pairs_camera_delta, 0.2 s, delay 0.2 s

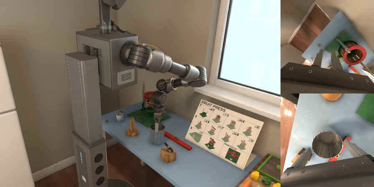R 117 216 1467, -1 92 40, 17 -39 90, 110. L -64 -166 1838, -1 92 39, 94 14 -30, 27. Base. Camera 1667, 1 -92 -40

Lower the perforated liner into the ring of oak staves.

R: position x=+0 y=+5 z=+2 grip=-40 | L: position x=+0 y=+0 z=+0 rotation rx=-0.1 ry=+0.0 rz=-0.1 | base forward=+0 left=+0 turn_left=+0.0
